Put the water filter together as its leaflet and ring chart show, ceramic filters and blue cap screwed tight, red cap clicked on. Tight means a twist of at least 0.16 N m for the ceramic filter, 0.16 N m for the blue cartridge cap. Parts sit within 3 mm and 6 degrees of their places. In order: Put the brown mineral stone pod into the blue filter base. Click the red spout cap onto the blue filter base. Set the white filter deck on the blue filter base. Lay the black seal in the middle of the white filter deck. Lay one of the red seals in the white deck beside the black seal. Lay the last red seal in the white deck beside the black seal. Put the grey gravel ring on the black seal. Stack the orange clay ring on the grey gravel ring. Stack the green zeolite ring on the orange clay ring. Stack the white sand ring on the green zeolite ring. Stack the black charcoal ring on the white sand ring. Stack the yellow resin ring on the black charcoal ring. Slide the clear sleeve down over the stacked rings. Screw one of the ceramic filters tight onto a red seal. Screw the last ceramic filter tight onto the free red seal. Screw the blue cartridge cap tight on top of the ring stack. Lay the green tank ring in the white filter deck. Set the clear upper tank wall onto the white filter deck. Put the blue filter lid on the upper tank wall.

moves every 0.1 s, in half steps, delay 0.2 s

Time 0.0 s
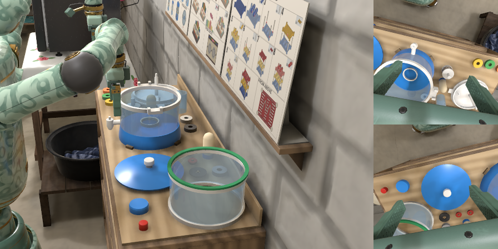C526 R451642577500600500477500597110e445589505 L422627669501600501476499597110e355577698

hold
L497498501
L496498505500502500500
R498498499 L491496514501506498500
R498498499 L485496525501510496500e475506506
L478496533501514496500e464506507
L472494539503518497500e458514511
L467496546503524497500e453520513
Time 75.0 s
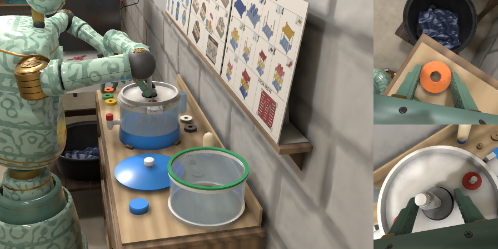C526 R472662657556582493488500401059e469614594 L413705765477591535583500555048e367627778

hold
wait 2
R500486500 L498488500500500500490
R500470500 L501474496
R498446500 L511456484498508500500
R498428498 L522444469496516497500
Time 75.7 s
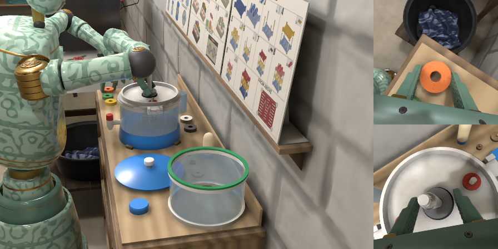C526 R472659657556582493488500401059e468611594 L413703765477591535583500555048e366627778

R498418498 L534438449494524497500
R498420498e485446495 L545438431492530497500
R503438496500498500500e491468492 L551442422492532499500
R512460492 L552446418492534499500
R526488480500496500500 L548450415490534498500
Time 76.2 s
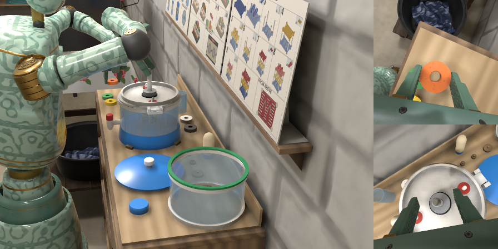C526 R472640657556582493489500401059e465598592 L423687750487593534594500534048e376622777

R541510467500490502500 L546448413490534498500
R554532451501488504500 L543448410492536499500e577458469
R564546440501486504497 L541450408494536499500
R566554437501486504500 L539450408494536499500
R562558438501486504500 L537450409494534501500
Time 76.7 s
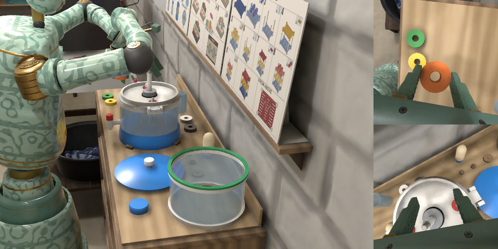C526 R486646645554584499499500400059e469611578 L437672724500596530600500499048e396612770

R560562440499486504500e489614435 L535448409496534501500
R557564441499488504500 L531448406498536500500
R555568443499488504500 L529448406500538498500
R556570447501488504500 L527448407502536498500
R561568454501488506500 L523448409504536499500
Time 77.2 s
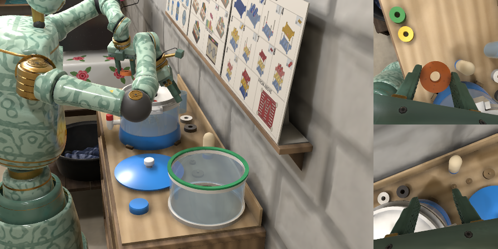C526 R501661631549587505510500401056e466640561 L445659702509596527595500469048e415601754

R568560460499488506500 L523448409505538497500
R576544465499488504500 L525450407505538495500e541472422
R574528473499488504500 L527450407505536493500e537478419
R558516484499492504500 L529452408507536493500e532478416
R534504492502496500500 L531454408505536493500e527484420
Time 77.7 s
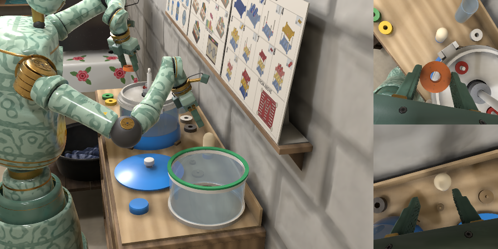C526 R519676620542590509521500402056e461653557 L453646676521594527579501438048e427591732

R514500499502498498500 L534460413505534493500e524494425
R504498503 L534466423503530492500e520504435
R499498504500500500500 L529476442501522492500
L521486465501514494500
L509492485500508498500
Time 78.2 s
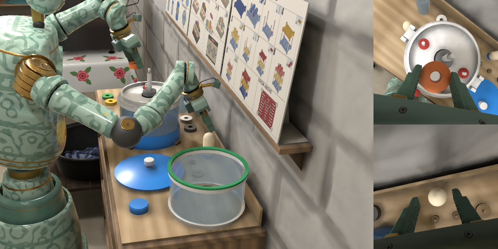C526 R524678618541591510523500403056e461653559 L461636655533591524558501419048e433589713

hold
hold
hold
hold
hold
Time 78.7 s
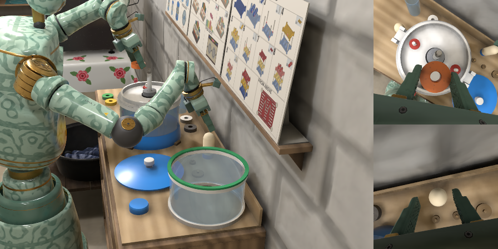C526 R524677618541590510523500403056e461653559 L462635653535591523555500417048e434590711

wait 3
L507500507
L518500513
L531500520
L536502523
L531506520500500498500
L520510514
